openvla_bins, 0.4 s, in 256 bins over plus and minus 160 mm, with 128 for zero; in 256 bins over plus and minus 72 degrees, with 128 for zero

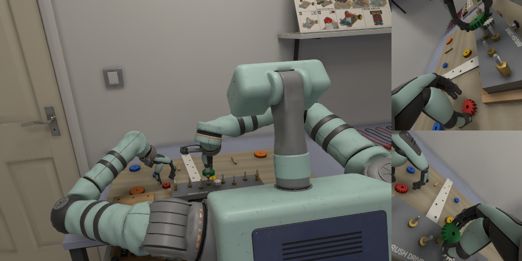R 44 138 899, 6 93 36, 8 -36 93, 36, tips 13 14 104, 20 63 105, 6 63 105. L -111 179 977, 6 93 35, -73 28 -62, 38, tips 12 -14 104, 20 -64 105, 5 -65 105. Base. Camera 1382, -6 -93 -36

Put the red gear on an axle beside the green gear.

128 134 130 128 128 128 68 127 129 127 128 128 128 128 127 128 128 128 128 128 128 128 119 128 128 128 128 128 128 128 128 128 128 128 128
